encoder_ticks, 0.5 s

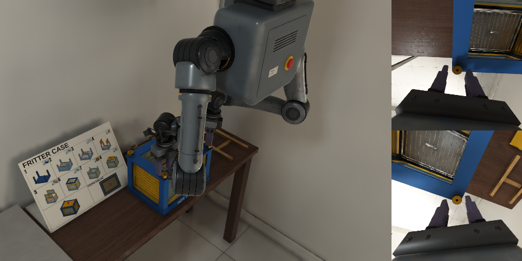R joints -25 2 -15 117 -67 -95 -131, 210 -101 245, 0 0 -100, 53 -85 0, 41. L joints -21 22 -43 121 70 -91 149, 212 179 245, 0 0 -100, -14 -99 0, 41. Torso joints 775. Base. Camera -546 985 1195, 50 -65 -57, -76 -65 7
1762,2073,1877,3378,1286,969,562,41,1810,2304,1563,3424,2849,1010,3743,41,775,0,0,2048

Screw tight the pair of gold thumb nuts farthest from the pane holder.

1803,2141,1820,3335,1294,1022,636,41,1766,2214,1639,3382,2842,1066,3650,41,775,0,0,2048
